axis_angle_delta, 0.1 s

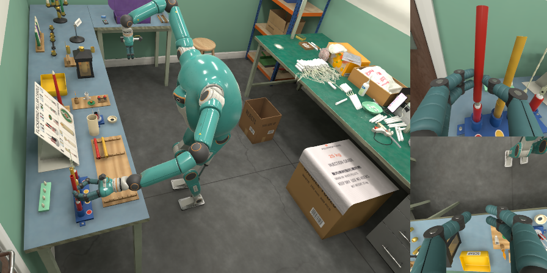R 359 -429 285, -8 -12 -99, 6 99 -12, 26, tips 0 -22 145, 12 21 146, -12 21 146. L 720 503 188, 98 -14 -14, -14 -99 0, 10, tips 0 13 145, 12 -14 146, -12 -14 146. Base. Camera 605 1335 1260, -33 -66 -67, -94 32 14

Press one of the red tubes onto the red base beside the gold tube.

right position: 0.0 0.0 0.0; gripper: 2.6; thumb: 0.0 0.0 0.0; index: 0.0 0.0 0.0; middle: 0.0 0.0 0.0
left position: 0.0 0.0 -0.3; rotation: -0.04 0.91 0.41 0.1; gripper: 0.0; thumb: 0.0 -2.5 -1.4; index: 0.0 2.1 -0.9; middle: 0.0 2.1 -0.9
base: 0.0 0.0 0.0
